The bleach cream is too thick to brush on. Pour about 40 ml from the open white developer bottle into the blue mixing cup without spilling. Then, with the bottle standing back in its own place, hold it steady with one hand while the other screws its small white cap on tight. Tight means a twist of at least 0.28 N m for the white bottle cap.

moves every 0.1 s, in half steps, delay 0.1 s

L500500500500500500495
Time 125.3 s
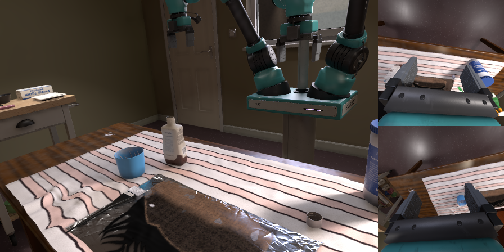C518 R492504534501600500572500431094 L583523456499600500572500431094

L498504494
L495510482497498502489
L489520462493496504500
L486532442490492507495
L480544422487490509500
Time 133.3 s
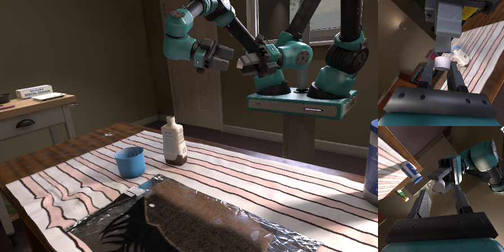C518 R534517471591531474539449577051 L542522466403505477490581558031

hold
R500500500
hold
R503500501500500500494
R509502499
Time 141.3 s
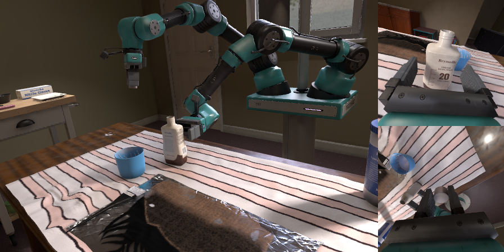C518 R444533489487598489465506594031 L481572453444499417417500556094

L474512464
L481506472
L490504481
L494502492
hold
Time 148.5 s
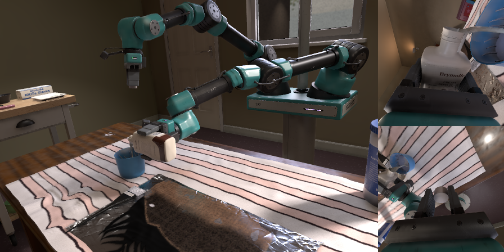C518 R444533489487598489465506594031 L460567421440500420496600503069

L500498500
hold
L499498498
hold
hold
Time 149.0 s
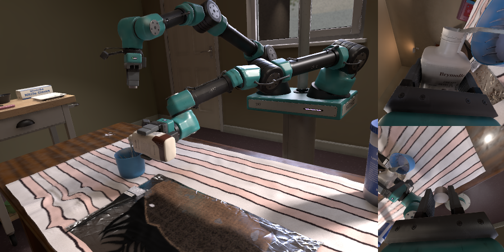C518 R444533489487598489465506594031 L460567420440500420496600503069

hold
hold
hold
L501500502499500498500
L501500502499500496500
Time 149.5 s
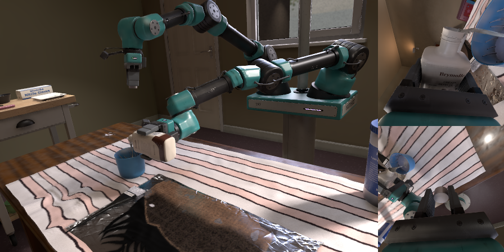C518 R444533489487598489465506594031 L460567421440500420496600503069

hold
hold
hold
hold
hold
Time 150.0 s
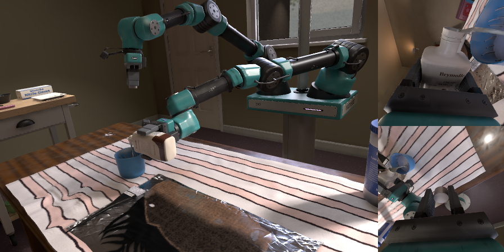C518 R444533489487598489465506594031 L460567421440501420498600503069

hold
hold
hold
hold
hold
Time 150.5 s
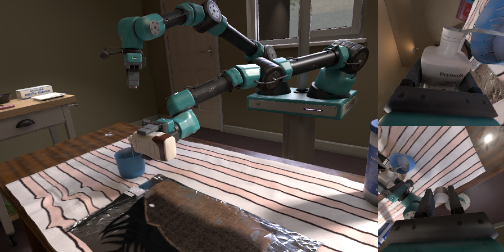C518 R444533489487598489465506594031 L460567421440501420498600503069

L500500500501500502500
L500500500503500505500
L502502499508498512500
L503504498512498518500
L504508495517500525500
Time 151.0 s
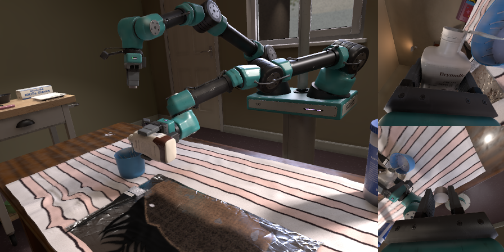C518 R444533489487598489465506594031 L460567420440500420489599508069

L504506495520500527500
L502504499522500529500
L499498503522500529500
L495496503522500529500
L495494503522500529500
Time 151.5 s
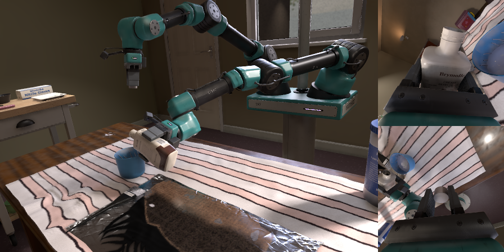C518 R444533489487598489465506594031 L460568420440500420465590526069

L498496501522500529500
L502494499522500529500
L505494497522500529500
L507496496522500529500
R504502495500498500500 L510494493522498529500
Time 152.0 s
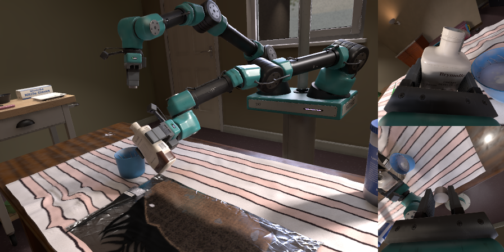C518 R444533489487598489465506594031 L461567420440500420441567545069

R509502489502496499500 L510492493520498527500
R523506477503490498500 L509492492522500529500
R534510465503486498500 L510492493522500529500
R546512453506482498500 L514494503522500529500
R551510450505480497500 L518498519520500527500
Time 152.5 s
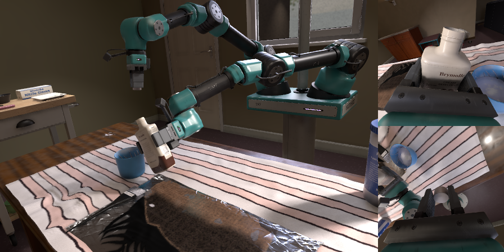C518 R451535482489599490456504590031 L464565419440500420426538555069

R551512450505478497500 L525504541518498524500
R549512448505478497500 L530508564516496521500
R552512449505478497500 L535512575514494522500
R552512449505480497500 L538512578514494522500
R552512449507480496500 L535516578515496519500
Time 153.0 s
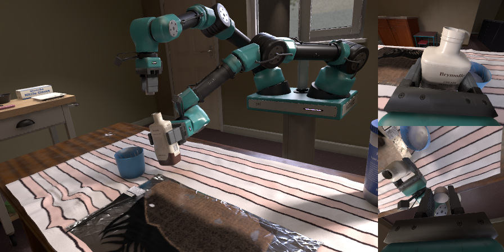C518 R464538470494600493440502580031 L471567433442499418419515557069

R551514450507480496500 L532518570513496516500
R547516452505484497500 L523522552508496512500
R541518456503490498500 L513526530504498507500
R535520462503494498500 L506524513502498503500
R531520467 L502518503
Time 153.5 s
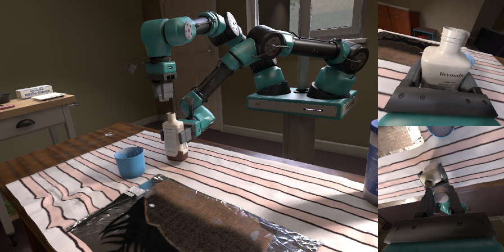C518 R476542457497600497429500571031 L477573447444500417417500556069

R523518477502500499500 L500512500
R514510486 L500506500
R507504493
hold
hold
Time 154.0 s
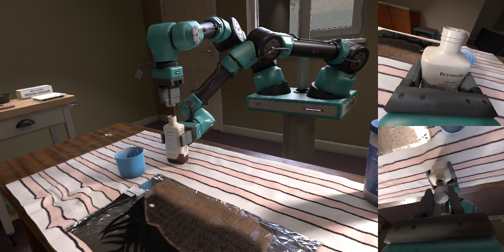C518 R481545452498600498429500570031 L477575447445500417417500555069

hold
hold
hold
R498500501
R496500501
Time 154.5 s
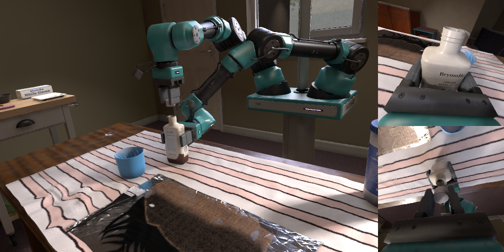C518 R481545452498600498429500571031 L477575447445500417417500555069

hold
R500502500
hold
hold
hold
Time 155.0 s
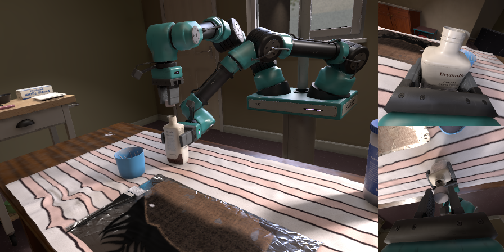C518 R481545452498600498429500571031 L477575447445500417417500555069

hold
hold
hold
hold
hold
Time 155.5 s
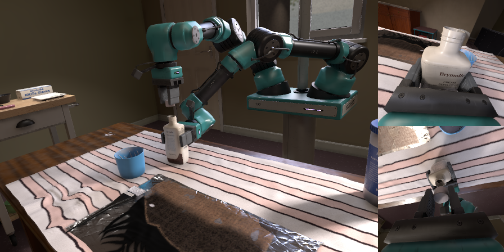C518 R481545452498600498429500571031 L477575447445500417417500555069

hold
hold
hold
hold
hold
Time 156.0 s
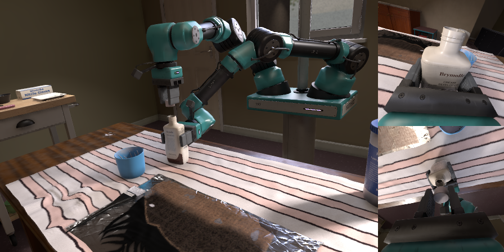C518 R481545452498600498429500571031 L477575447445500417417500555069

hold
hold
R500504500
R502508499501500497500
R502510499
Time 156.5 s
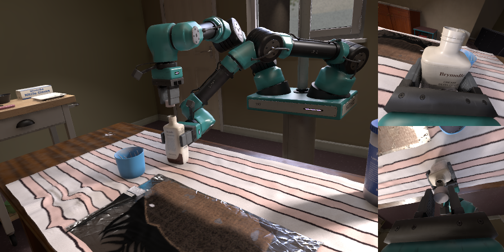C518 R481546452499600499429500571031 L477575447445500417417500555069

R502512499502500499500
R502512499
R502512499
R502510499
R501510497502500499500
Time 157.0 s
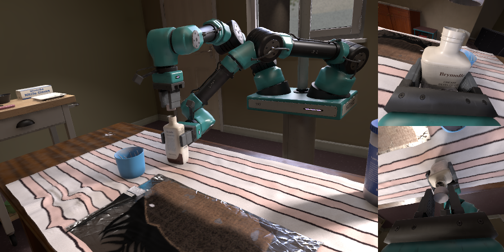C518 R481549452499600499429500571031 L477575447445500417417500555069

R501512497
R502512499
R500510500
R500512500
R500510500
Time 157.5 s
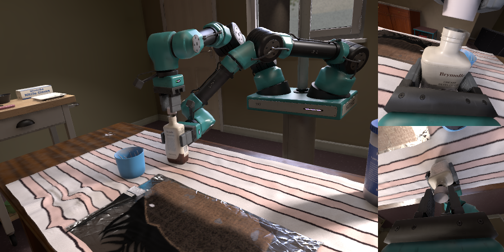C518 R481552452500600500429500571031 L477575447445500417417500555069

R500508500
R500510500
R500512500
R500512500
R500510500
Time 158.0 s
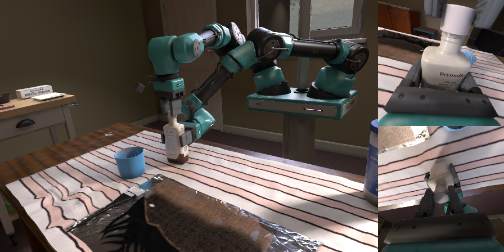C518 R481554452500600500429500571031 L477575447445500417417500555069

R500510500
R500510500
R500512500
R500510500501500497500
R500500500500500500500 L500500500
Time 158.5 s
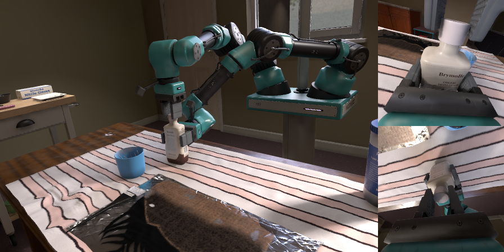C518 R481557452500600500429500571031 L477575447445500417417500555069

R500500500
hold
hold
L500500500500500500504
L500500500
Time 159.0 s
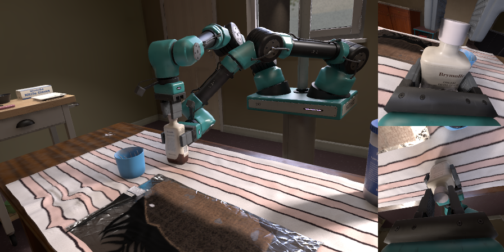C518 R481557452500600500429501571031 L477575447445500417417500555069

hold
hold
R498502501502522499500
R498502501502548499500
R500502500500574500500
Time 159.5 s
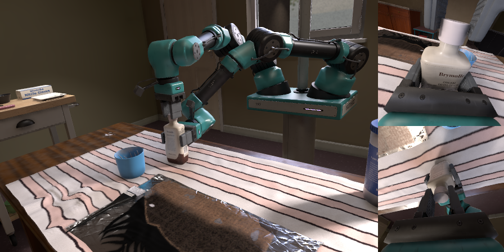C518 R481557452501600500442501582031 L477575447445500417417500555069

R500502500501594502500
R500502500500604500500
R500502500500606500500
R500502500500606500500
R500502500500606500500
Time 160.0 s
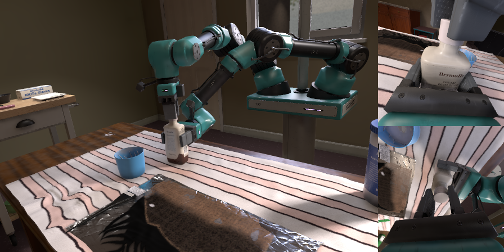C518 R481557452500600500523500597031 L477575447445500417417500555068

R500502500500606500500
R500502500500606500500
R500502500500606500500
R500502500500606500500
R500502500500606500500
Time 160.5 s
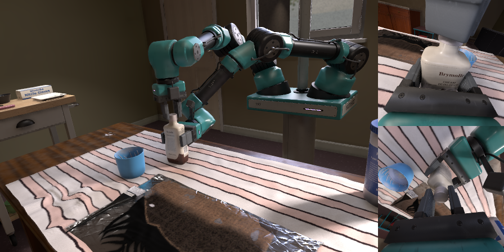C518 R481557452500600500597500525031 L477575447445500417417500555068

R500502500500606500500
R499502498500606500500
R499502498498606501500
R500502500498606501500
R500502500497608499500
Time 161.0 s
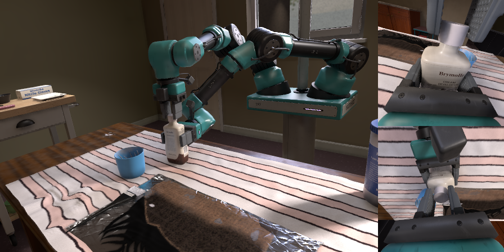C518 R481557452500600500574500433031 L477575447445500417417500555069

R497502499499608498500
R497502499500606500500
R500502500498606501500
R500502500498606501500
R497502499500606500500
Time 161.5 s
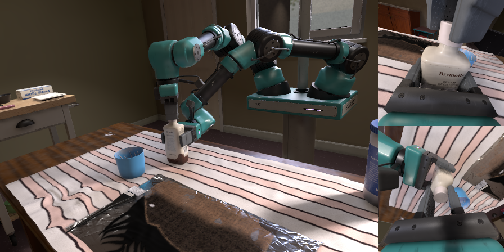C518 R482557452500600500493500400031 L477575447445499417417501555069

R497502499500606500500
R497502499498606501500
R498502501498606501500
R498502501498606501500
R497502499498604501500
